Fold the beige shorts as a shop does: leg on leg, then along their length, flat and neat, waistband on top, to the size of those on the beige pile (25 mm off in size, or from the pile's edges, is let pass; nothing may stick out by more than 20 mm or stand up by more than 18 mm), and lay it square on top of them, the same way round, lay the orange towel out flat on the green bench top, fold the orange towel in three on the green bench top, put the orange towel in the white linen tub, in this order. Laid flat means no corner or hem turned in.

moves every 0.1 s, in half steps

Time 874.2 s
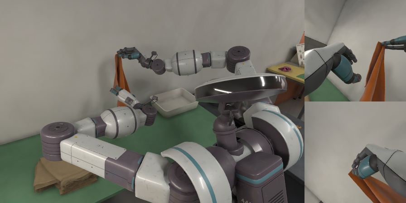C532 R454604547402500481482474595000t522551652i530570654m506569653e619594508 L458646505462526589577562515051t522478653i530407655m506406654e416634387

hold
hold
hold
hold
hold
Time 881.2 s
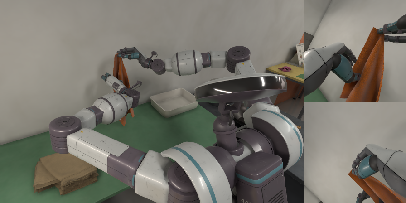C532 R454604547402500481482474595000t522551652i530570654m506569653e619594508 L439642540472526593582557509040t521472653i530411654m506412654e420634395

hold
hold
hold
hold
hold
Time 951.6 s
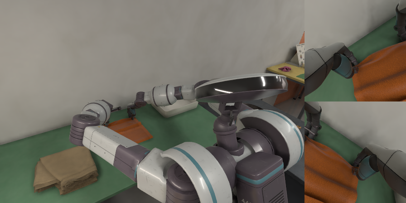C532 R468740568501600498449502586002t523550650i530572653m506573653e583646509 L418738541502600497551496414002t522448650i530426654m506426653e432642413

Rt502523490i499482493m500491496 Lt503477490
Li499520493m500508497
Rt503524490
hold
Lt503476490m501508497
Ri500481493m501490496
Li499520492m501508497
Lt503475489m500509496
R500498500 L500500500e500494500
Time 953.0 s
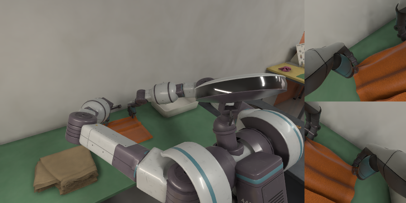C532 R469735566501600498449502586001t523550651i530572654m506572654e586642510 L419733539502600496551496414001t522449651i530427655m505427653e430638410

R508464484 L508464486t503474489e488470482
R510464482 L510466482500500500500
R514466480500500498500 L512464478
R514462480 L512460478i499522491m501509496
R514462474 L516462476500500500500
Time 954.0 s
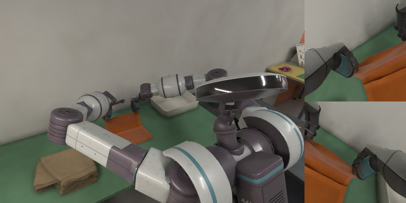C532 R477714552501600499449501586001t523550651i530572654m506572654e600629513 L428712525501600498552498414001t522448651i529426655m505427653e421624396

R525480460 L525478460500500500500e485478464
R527488458 L525488456e485484464
R527500458 L527502456e487490468
R525514458 L525514456500500500500
R525522460e520502502 L525520460
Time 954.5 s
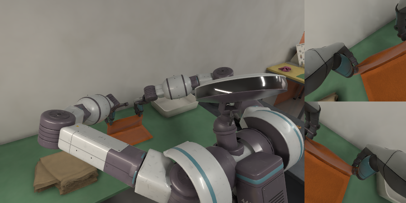C532 R483713543500600499448501586001t523550651i530572654m506572654e608627514 L434711515500600499552499414001t522448651i529426655m505427653e418620387

R523524462500500500500e516500500 L521524462
R521526464 L521526464
R521528468 L521526466
R521536468 L521538464
R516530474 L516530472500500500500
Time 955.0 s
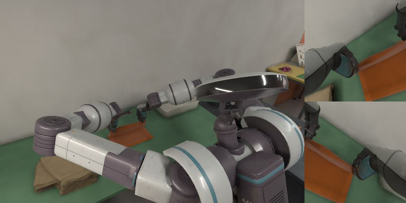C532 R488720533500600500448500586001t523550651i530572654m506572654e612629514 L440718505500600499552499414001t522448651i529426655m505427653e415623382

R514528476 L512528476
R514530478e506510502 L512530476500500500500
R510528482e502508502 L512528480e496512492
R508526486 L508526484e498508496
R506520492 L506520490502500500500e500506498
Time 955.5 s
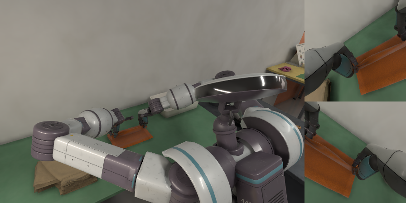C532 R491728528500600500448500586001t523550651i530572654m506572654e614632515 L443726500500600500552499414001t522448651i529426655m505427653e414627379

R506524492 L506526490
R504518494 L502518494
hold
L500500500
hold
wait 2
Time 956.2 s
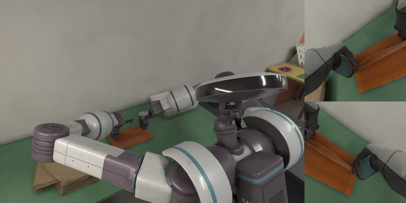C532 R492731527500600499448501586001t523550651i530572654m506572654e614634515 L443729499500600500552500414001t522448651i529426655m505427653e414629379

R502502498t502524490i499482493 L500500498t503476489i500521491
R504502496t501513495i499488496m501495498 L502500496t502487495i500515495m501506498
R504500494t499496501i499500500m500503500 L504500494t500504500i500502498m501499500
R504498492t498492502i499502500m500502500 L504500492t499509502i500501500m500499501
R504498492t498487502i500506500m500506500 L504500492498500500500t499513502i500496500m500496501
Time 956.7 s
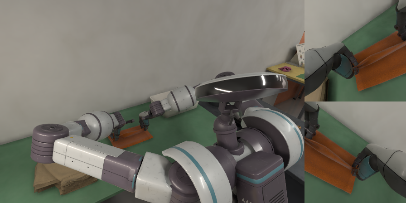C532 R493731526500600499448501586008t522545652i530573654m506574654e614634515 L444729497500600500552500414008t522455652i530427654m506426654e413629378

R504500494498500498500t498491502i500504501m500502501 L504500492i500497501m500498501
R504500494496500498500t499493501i500505501m500504501 L504498494496500498500t500509501i500495500m500495500
R504500492496500498500t500499500i500501500m500501500 L504498492496500498500t500501500i500499500m500499500
R506498490496500498500t501497500i500504500m500504500 L506498490496500498500t500502500i500497500m500497500
R506498488496500498500t501501500i500499500m500500499 L508500488496500496500t500499500i500499500m500499500
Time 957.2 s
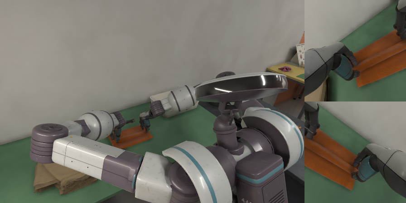C532 R495730523502600497448504586022t521537654i530579655m506579655e615634515 L446729495502600497552496414021t521463653i530422655m506422655e413628378

R508498486496500496500t500497500i500503500m500503500 L508498486494500496500t500503500i500496500m500496500
R510500484494500496500t500499500i500501500m500501500 L508498484t500501500i500499500m500499500e500488498
R510498482t500496500i500505500m500505500 L510498482496500498500t500504500i500496500m500496500
R512498480496500498500t500500499i500501500m500501500 L512498482496500498500t500501500i500499500m500499500
R512498480496500498500t500497500i500503500m500503500 L512496480494500498500t500504500i500496500m500496500
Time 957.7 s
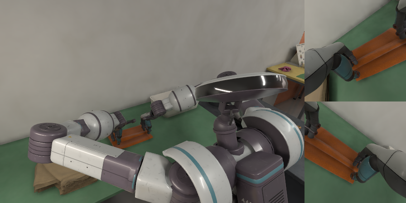C532 R497730519504600493449508585027t521535653i530582655m506582654e617633515 L448728491504600493552492415027t521466654i530418655m506418655e413626376

R512498480496500498500t500499500i500500499m500501500e502490500 L512498480496500498500t500501500i500499500m500499500
R512498478496500498500t500495500i500504500m500504500 L512498480496500498500t500504500i500496500m500497500
R512498478496500498500t500499500i500501500m500501500 L512500478t500501500i500499500m500500499
R512496478t500496500i500504500m500504500 L512496476498500498500t500504500i500497500m500496500
R514498476498500498500t500499500i500501500m500501500 L514498474498500498500t501500500i500500499m500499500e496494486
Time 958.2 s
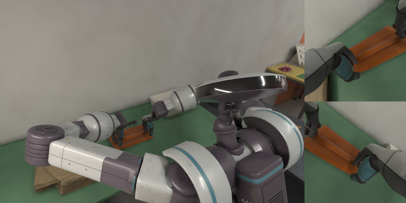C532 R501729513505599490449511585035t521531653i530585654m506586654e618632515 L452727485506599490551489415034t521470653i530415655m506415654e412626373

R516498476498500498500t500495500i500505500m500504500 L516498474496500498500t500504500i500497500m500496501e498490492
R514498474498500498500t500499500i500501500m500501500 L516498476t500501500i500499500m500499500
R514498476498500498500t500496500i500504500m500504500 L514498476t500504500i500496501m500496500
R514496476498500498500t500494500i500506500m500506500 L512496478498500498500t500506500i500493500m500494500
R514492476500500500500t500492500i500508500m500508500e510488500 L512492476500500500500t500508500i500492500m500492500
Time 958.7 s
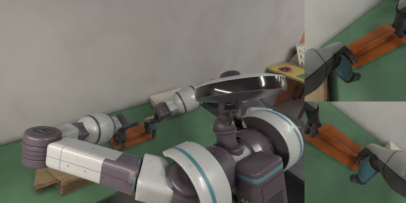C532 R505729506507599489449513585046t521525653i530592655m506592655e621632515 L456727478507599489551487415045t521474653i530409655m506409655e411625370

R514486478504500502500e508488498 L512484478504500502500t500507500
R514476478506500504500 L514476478506500504500i500497500
R512472480 L514474480506500504500
R508486486502500502500 L508486486
R502494496502500500500 L502494496
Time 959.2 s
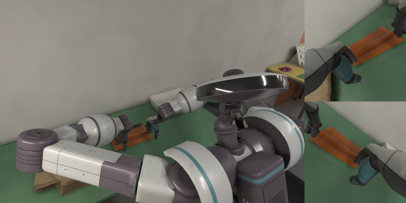C532 R507724502504600493449508585055t521521653i530596655m506596655e624629514 L458722474504600493552492415055t521480653i530405655m506404655e410624365

hold
R498502502
R496500504t501501500i500499500m500498500 L498500504t500499500i500501500m500501500
R484498520496500498500 L492498522496500498500
R469496540492500496500t500502500i500498500e476490502 L481496542494500496500t500498500i500502500m500502500
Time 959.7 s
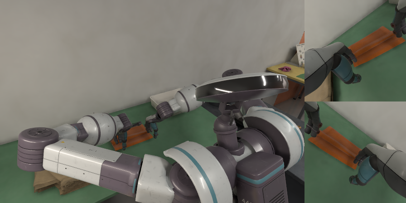C532 R505723504505599491449511585053t521521653i530595655m506595655e623629514 L457721477505599491551490415053t521479653i530405655m506405655e410624366

R461498549492500496500t500503500i500499500e468490501 L475498552492500494500t501495500m500501500e511486536
R461500549492500496500t500507499i500496499m500499499e468494499 L475500550492500494500t500498500i500502500m500502500
R465496543492500496500t500501500i500498500m500498500 L477494548492500496500t500497500i500502500
R473500540492500496500t500504500i500496500m500498500 L479502540492500496500t500494499i500505499m500503499
R477506538492500496500t500499501i500500501m500499501 L477508540492500496500t500499500i500501500m500501500
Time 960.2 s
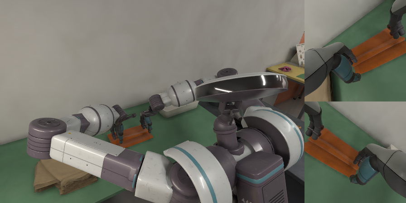C532 R497723516510598483449520584046t521526653i530591654m506593654e615628514 L451722488510598483551480416044t521473653i530410654m506408654e413621376

R477512538492500496500t500501500i500499500 L475512542494500496500i500501500m500502500
R481522532492500496500t500506499i500496499m500497499 L477520536494500496500t500502500
R486526524494500496500t500499500i500499500m500498500e476510500 L484526526494500496500m500501500
R492526512t500498500 L492526512496500498500e508508522
R498524504500500500500 L498526502
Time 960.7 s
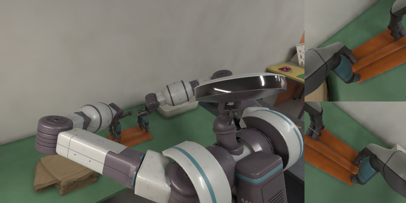C532 R493729522514597478450526583043t521527653i530590655m506591655e609631514 L447727495513597478550474417045t521475653i530409655m506409654e416624384

R502524498 L500524498
R502526498 L502526498500500500500
R500522500 L500520500
R500516498 L500514500
R502506494 L502506494
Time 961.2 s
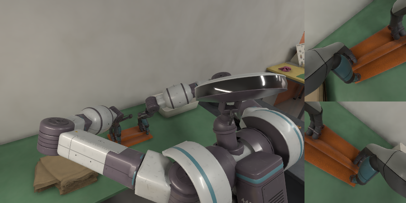C532 R493734522513597478450526583045t521525653i530590655m506590655e609634514 L447732495513597478550474417045t521475653i530410655m506410654e416627385

R506500488 L506500488
R510498484 L510498484
R510498484 L510498482
R510498484 L510498484e496494490
R510496484m500501499e506490500 L510498486e496490492
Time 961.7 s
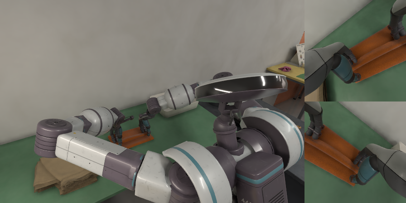C532 R495734518513597478450525583045t521525653i530591655m506590655e611634514 L449732491513597478550474417045t521475653i530410655m506410654e415627383

R510496484 L510496486m500499500
R508494484 L510494484
R510498482 L510496480
R510496480m500500501 L510496480
R512496480 L510496480m500501500
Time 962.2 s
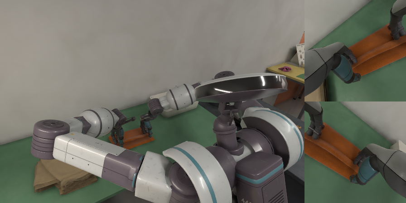C532 R498733513513597478450526583046t521525653i530591655m506591654e613633515 L452731486513597478550474417045t521475653i530410655m506409654e414626380

R512496480 L512496480
R514496480 L514496478500500500500
R514496480502500500500 L512496478e496492486
R512496478 L512496478502500502500
R512496478502500502500 L512496480
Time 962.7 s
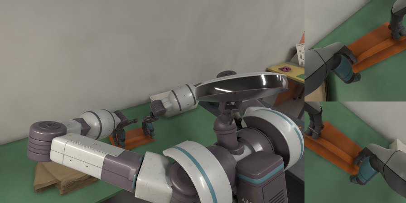C532 R502731508513597479450524583046t521525653i530591655m506591655e616632515 L456729481512597479550476417045t521475653i530410655m506410654e413624376

R514496476502500502500 L514498478502500502500
R514492478502500502500e510490500 L512492478504500502500
R512490480504500502500 L512488478504500502500
R512488480504500502500i500501500 L512486478504500502500t500501500i500499500m500499500
R510484482506500502500 L510484484506500502500e496488484
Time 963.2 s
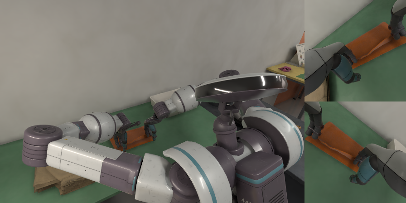C532 R505729502510598483449520584046t521525653i530591655m506591655e619631515 L459727475510598483551480416045t521475653i530409655m506409654e411624371

R508484484506500504500t500499500i500502500m500501500 L508484486506500504500t500502500i500498500m500498500e496490484
R508484486508500504500i500501500 L508484486508500504500t500501500e496492482
R506478490508500504500t500498500i500501500 L506478490508500504500t500502500i500498500m500498500e496492482
R506480490508500504500i500501500m500501500 L506478490508500504500i500499500e496498482
R504478492508500504500 L504478492506500504500
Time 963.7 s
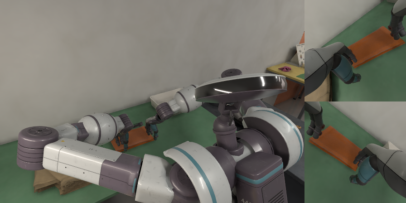C532 R507724500507599489449513585048t521524653i530593655m506592655e622629515 L461722473507599489551487415049t521477653i530407655m506407654e410622366

R502486496 L502488496504500504500
L502496498
R500500502
hold
hold
L500500500
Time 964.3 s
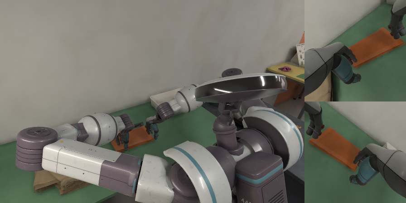C532 R507723499506599491449511585049t521523653i530593655m506593655e622628514 L461721472505599491551490415050t521477653i530407655m506407654e410622365

R500500498
R500500498
hold
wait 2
R498498498 L498500498 B500499500
R496500496 L496500496 B500498500
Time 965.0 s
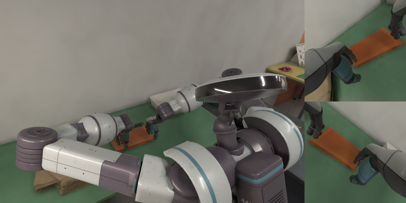C532 R507722499506599491449511585049t521523653i530593655m506593655e622628515 L461721472505599491551490415050t521477653i530407655m506407654e410622365

R494500496 L494500496 B501496500
R494500494 L492500496 B501495500
R492500494 L490500494 B501494500
R490502492 L490500492 B501494500
R486500490e480496500 L488500490 B501492500
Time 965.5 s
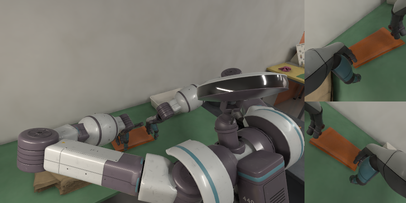C532 R507722499506599491449511585049t521523653i530593655m506593655e622629516 L461721472505599491551490415050t521477653i530407655m506407654e412623364

R484498488e478494500 L484500488 B501491500
R484498488e480498500 L484500488 B501490500
R486502486e480502500 L484500486 B501489500
R482500486e478502500 L482500486 B502488500
R480500484e474502500 L480500484 B502487500
